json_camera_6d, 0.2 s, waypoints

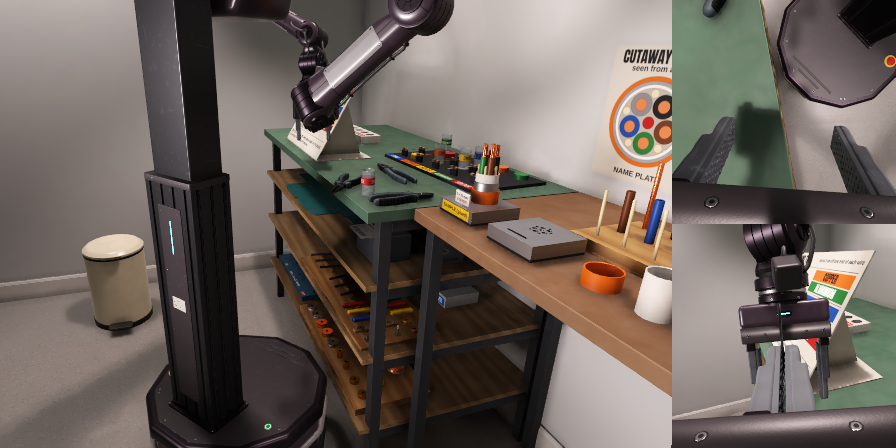R -57 -317 1230, -8 -35 93, 100 -1 8, 2. L -65 -258 1362, 1 100 9, -100 2 -7, 75. Base. Camera 1187, 2 -94 -35
{"right": {"position": [-0.057, -0.317, 1.230], "rotation": [0.019, -0.937, -0.350, 0.997, -0.009, 0.078], "gripper": 0.002}, "left": {"position": [-0.065, -0.258, 1.362], "rotation": [0.075, 0.094, -0.993, -0.997, 0.015, -0.074], "gripper": 0.075}, "base": [0.000, 0.000, 0.000]}

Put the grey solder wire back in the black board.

{"right": {"position": [-0.035, -0.311, 1.230], "rotation": [0.024, -0.968, -0.249, 1.000, 0.025, -0.002], "gripper": 0.005}, "left": {"position": [-0.079, -0.261, 1.366], "rotation": [0.200, 0.102, -0.974, -0.979, 0.060, -0.195], "gripper": 0.075}, "base": [0.000, 0.000, 0.000]}
